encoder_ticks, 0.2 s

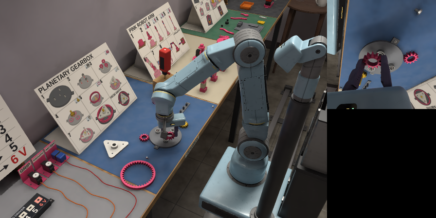R joints -14 6 11 127 -15 54 61, 374 147 51, 0 1 -100, 76 66 1, 39. Torso joints 326. Base. Camera -79 922 900, 40 -67 -62, -87 -50 -1
1887,2122,2177,3489,1873,2667,2738,39,326,0,0,2048

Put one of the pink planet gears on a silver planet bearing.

1894,2119,2172,3493,1873,2667,2726,29,326,0,0,2048
